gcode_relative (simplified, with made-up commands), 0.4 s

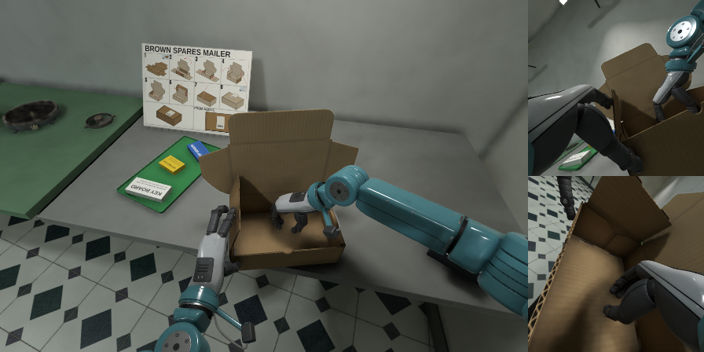R 524 -63 817, 1 1 -100, 43 90 1, 24, tips 15 29 124, 21 68 125, 4 69 125. L 440 65 900, 76 -26 -59, -64 -12 -76, 96, tips 15 14 122, 21 -105 124, 4 -108 124. Base. Head 0 45. Camera 143 0 1379, 71 0 -70, 0 -100 0

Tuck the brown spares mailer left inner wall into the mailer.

T1 G91 G1 X0.0 Y0.0 Z0.0 A0.0 B0.0 C0.0 S41.5
T1 M100 (thumb) 1.0 -4.6 0.0
T1 M100 (index) -1.0 0.5 -1.0
T2 G91 G1 X8.3 Y-11.3 Z-4.5 A-0.1 B7.1 C-14.7 S96.0
T2 M100 (index) 0.9 -1.9 -2.3
